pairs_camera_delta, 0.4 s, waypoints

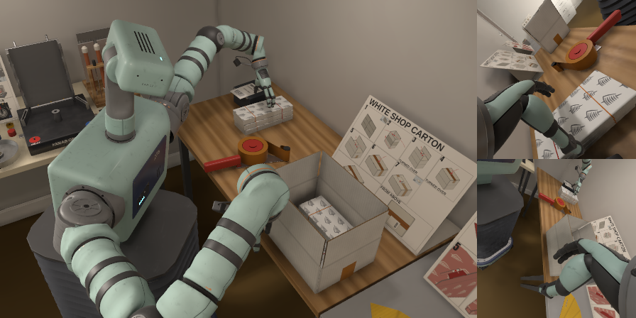R 45 165 907, -5 88 47, 26 -44 86, 53, tips 13 6 104, 18 72 105, 4 72 105. L 94 -232 1671, -1 76 65, -48 -58 66, 81, tips 13 17 100, 18 -95 101, 3 -95 102. Base. Camera 997, 0 -77 -64

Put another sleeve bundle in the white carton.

R: position x=+0 y=+0 z=+0 grip=-1 thumb thumb_x=+0 thumb_y=+1 thumb_z=+0 index index_x=+0 index_y=+1 index_z=+0 middle middle_x=+0 middle_y=+0 middle_z=+0 | L: position x=+2 y=+38 z=+32 rotation rx=+0.3 ry=+0.2 rz=-0.3 thumb thumb_x=+0 thumb_y=+2 thumb_z=-1 index index_x=+0 index_y=-2 index_z=-1 middle middle_x=+0 middle_y=-2 middle_z=-1 | base forward=+0 left=+0 turn_left=+0.0
